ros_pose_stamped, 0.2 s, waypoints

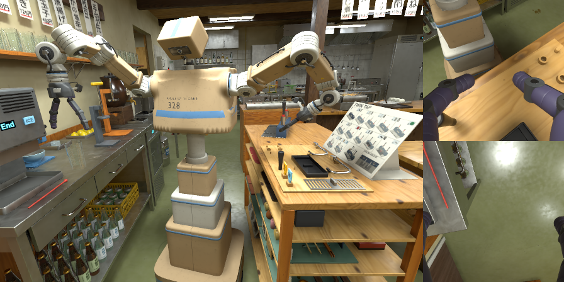R 489 -283 1140, 0 0 -100, 0 100 0, 126, tips 0 -74 146, 0 74 147. L 1 456 1031, -27 -72 -64, -94 34 0, 40, tips 0 29 146, 0 -28 147. Base. Camera 1057 410 1296, -91 -28 -30, -28 96 -4
right_pose: {position: {x: 0.4886, y: -0.2826, z: 1.1398}, orientation: {x: 0.001, y: -1.000, z: 0.000, w: 0.001}}
right_gripper: {position: 0.1261}
right_thumb: {thumb_x: 0.0000, thumb_y: -0.0744, thumb_z: 0.1461}
right_index: {index_x: 0.0000, index_y: 0.0737, index_z: 0.1467}
left_pose: {position: {x: 0.0009, y: 0.4557, z: 1.0312}, orientation: {x: 0.520, y: -0.741, z: 0.242, w: 0.349}}
left_gripper: {position: 0.0398}
left_thumb: {thumb_x: 0.0000, thumb_y: 0.0286, thumb_z: 0.1459}
left_index: {index_x: 0.0000, index_y: -0.0278, index_z: 0.1465}
base: {forward: 0.0000, left: 0.0000, turn_left: 0.000}

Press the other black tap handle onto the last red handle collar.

right_pose: {position: {x: 0.4887, y: -0.2825, z: 1.1398}, orientation: {x: 0.001, y: -1.000, z: 0.001, w: 0.001}}
right_index: {index_x: 0.0000, index_y: 0.0736, index_z: 0.1468}
left_pose: {position: {x: 0.0526, y: 0.4541, z: 1.0157}, orientation: {x: 0.554, y: -0.717, z: 0.259, w: 0.334}}
left_gripper: {position: 0.0399}
left_thumb: {thumb_x: 0.0000, thumb_y: 0.0280, thumb_z: 0.1454}
left_index: {index_x: 0.0000, index_y: -0.0276, index_z: 0.1465}
base: {forward: 0.0001, left: 0.0000, turn_left: 0.000}
